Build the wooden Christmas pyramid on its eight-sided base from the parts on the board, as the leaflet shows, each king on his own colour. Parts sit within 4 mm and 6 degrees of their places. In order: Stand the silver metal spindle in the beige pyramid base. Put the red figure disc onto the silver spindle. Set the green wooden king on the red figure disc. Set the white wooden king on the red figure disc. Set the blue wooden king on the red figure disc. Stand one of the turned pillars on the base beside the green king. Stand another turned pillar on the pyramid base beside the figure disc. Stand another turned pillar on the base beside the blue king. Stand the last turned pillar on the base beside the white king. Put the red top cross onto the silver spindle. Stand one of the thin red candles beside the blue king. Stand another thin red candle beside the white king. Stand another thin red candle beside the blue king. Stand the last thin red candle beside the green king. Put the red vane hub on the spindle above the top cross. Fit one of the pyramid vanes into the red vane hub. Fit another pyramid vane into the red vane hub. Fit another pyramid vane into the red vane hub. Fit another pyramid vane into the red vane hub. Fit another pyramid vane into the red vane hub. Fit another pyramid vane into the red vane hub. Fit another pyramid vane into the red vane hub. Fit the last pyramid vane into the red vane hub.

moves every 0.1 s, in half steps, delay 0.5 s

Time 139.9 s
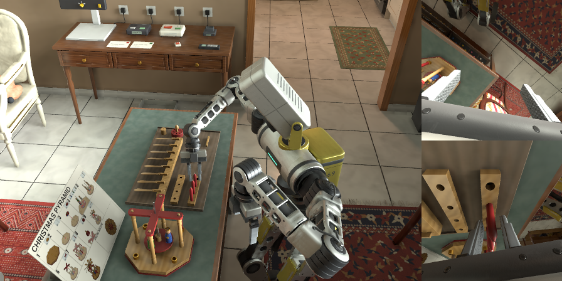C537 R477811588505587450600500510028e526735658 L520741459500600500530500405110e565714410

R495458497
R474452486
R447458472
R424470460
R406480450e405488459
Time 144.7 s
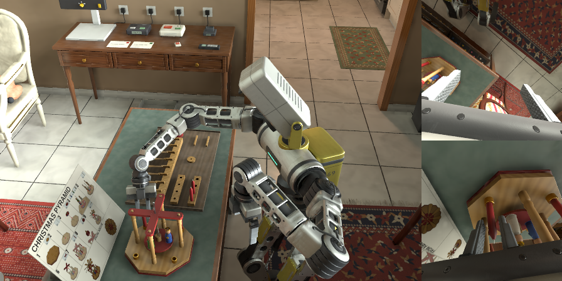C537 R428804529505587450600500510026e475737605 L520741459500600500530500405110e565713410

R572498580
R575508584
R578512585e571502583
R578514585
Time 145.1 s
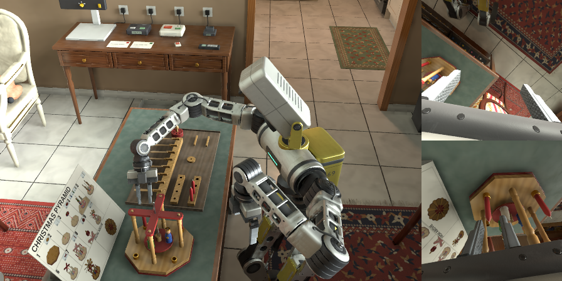C537 R430792536504587450600500509030e478730614 L520741458500600500530500405110e565713410

R576514586
R576516586
R575518582
R570534563
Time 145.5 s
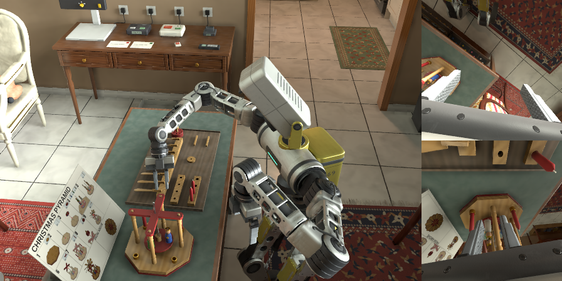C537 R448790556504587450600501509030e490729634 L520741459500600500530500405110e565713410

R558550541
R536550511
R514542492
R503524489
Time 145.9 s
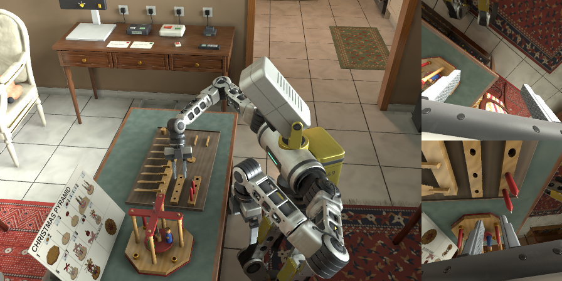C537 R462793572504586450600501509030e510732651 L520741459500600500530500405110e565713410

R501508496
hold
hold
R499512494
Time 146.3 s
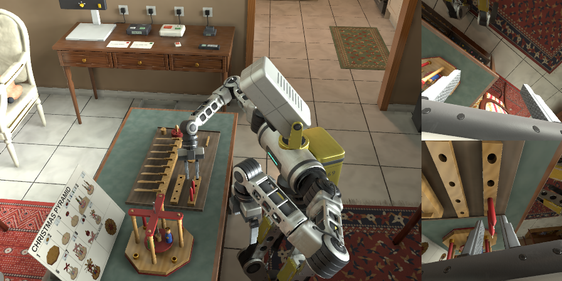C537 R475802581504586450600500509030e523734657 L520741459500600500530500405110e565713410

R499522488
R500526485
R503522487
R502514493
hold
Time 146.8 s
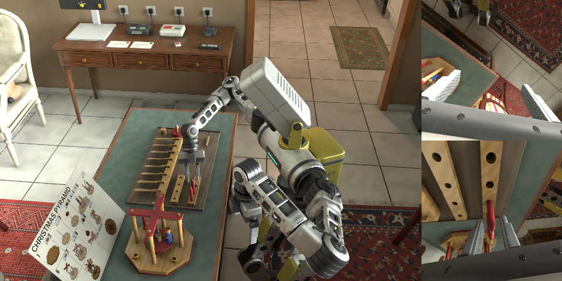C537 R475805580505587450600500510030e521734656 L520741459500600500530500405110e565713410

hold
R500500500500500500470
hold
hold
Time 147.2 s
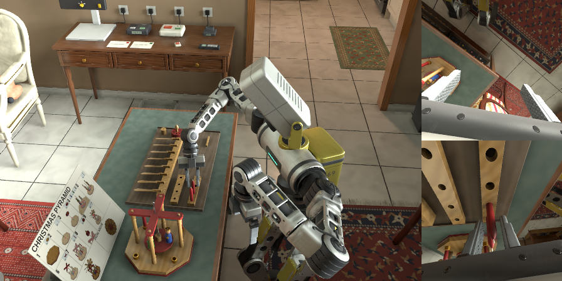C537 R476810577505587450600500510030e517735654 L520741459500600500530500405110e565713410

hold
hold
hold
R500478500
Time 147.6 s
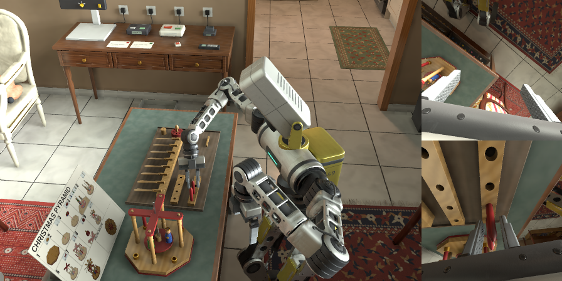C537 R476811577505587450600500510015e517735654 L520741459500600500530500405110e565713410

R498452500
R498426500500504500500
R500408498500508500500
R498394490500516500500
R494392477500524500500
R489404449500536498500
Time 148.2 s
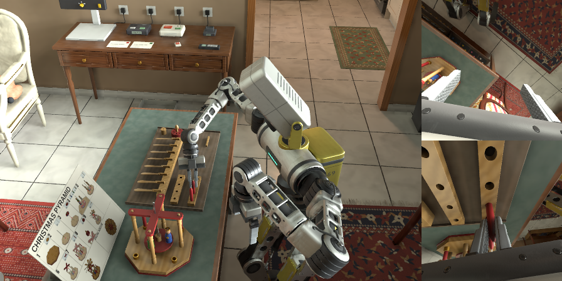C537 R476809577505587450600500510013e517735654 L520741459500600500530500405110e565713410

R484422422500546498500
R479438404500552500500e417464457
R477452394498554500500e402450439
R478460392498556500500e397438419
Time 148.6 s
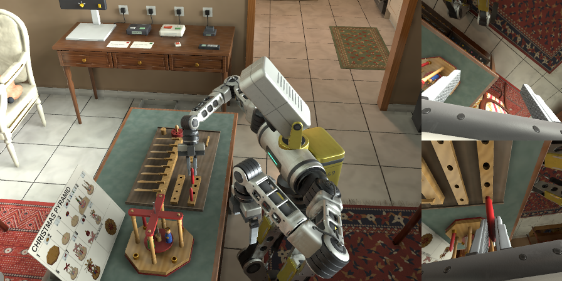C537 R475789576501587450600501502013e523734657 L520741459500600500530500405110e565713410

R478466392498556500500
R478466390498556500500
R478466390498556499500
R480466391498556499500e443436352
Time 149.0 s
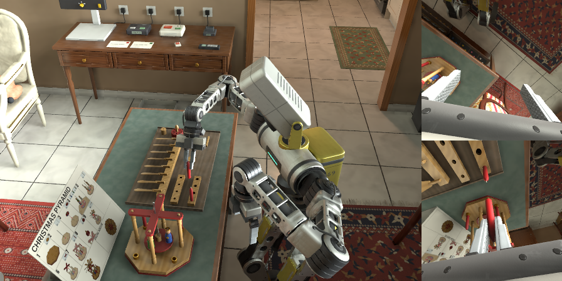C537 R472773564488587452597500475013e511729651 L520741459500600500530500405110e565713410

R483468393498556500500
R483470393500556500500
R483474393500558500500
R483492393498560500500
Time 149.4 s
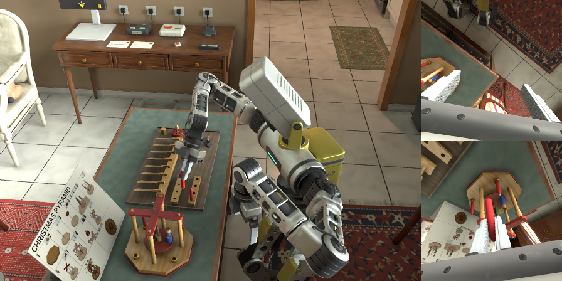C537 R467763537467587463575501434013e489715629 L520741459500600500530500405110e565713410

R484518399499560502500e522500346
R488558421500552500500
R493590448500542500500
R494610477498532500500
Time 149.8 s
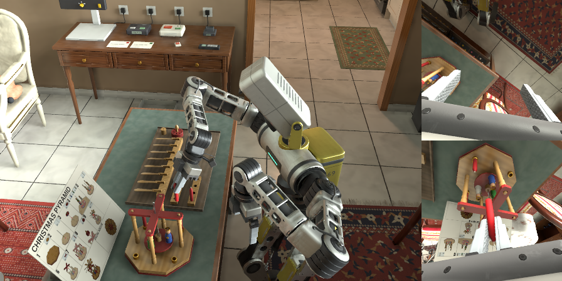C537 R462756513455587480541500409013e479703596 L520741459500600500530500405110e565713410

R497618495498522500500e497558464
R500618502500514500500e496558476
R501608504500512500500e498556478
R501586504500508500500
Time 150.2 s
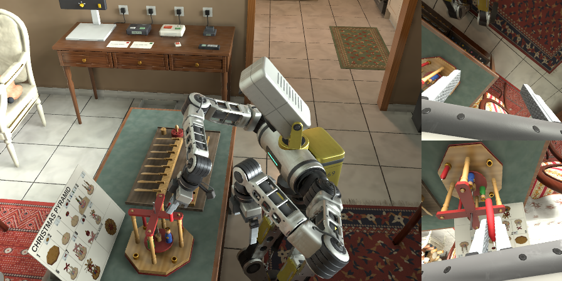C537 R459760492450587502498501400013e483704563 L520741458500600500530500405110e565713410

R500556502
R500528500
hold
R500500500
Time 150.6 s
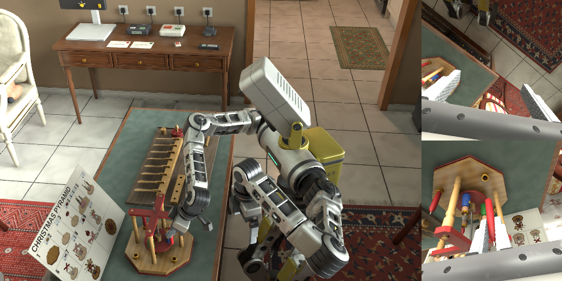C537 R458785489451586511479500402013e483717552 L520741459500600500530500405110e565713410

hold
R500502500
R500512500
R502524500
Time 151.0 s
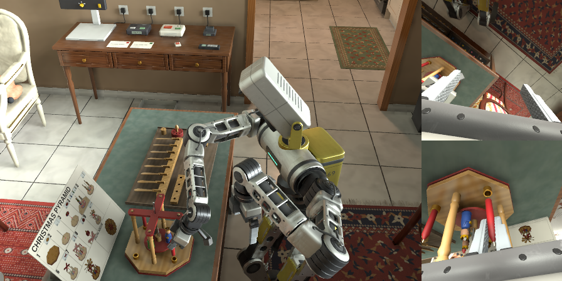C537 R458798489451586513475500403013e483724549 L520741459500600500530500405110e565713410

R502524500500500498500
R500516500
R500512500
R500514500
R500518500
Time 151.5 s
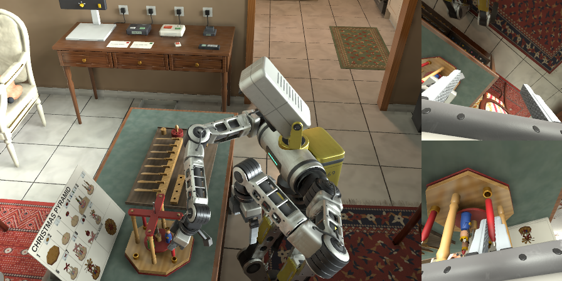C537 R458799489451587513475500403013e483725549 L520741459500600500530500405110e565713410

R500518500
R500512500
hold
hold
